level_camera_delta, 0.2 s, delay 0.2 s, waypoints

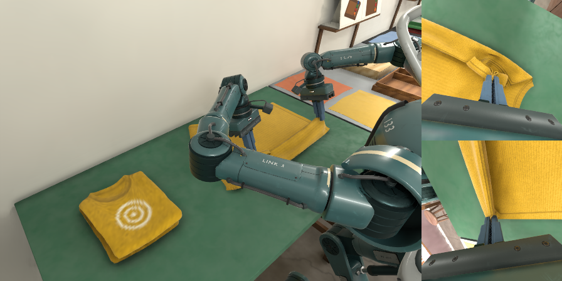R 402 586 888, 27 91 -31, -59 41 70, 3. L 120 570 684, 28 94 -21, -62 1 -79, 4. Base. Camera 638, -1 62 79, 100 1 0

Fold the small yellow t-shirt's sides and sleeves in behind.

R492514509488500490501 L487519516495504494501 B499500500
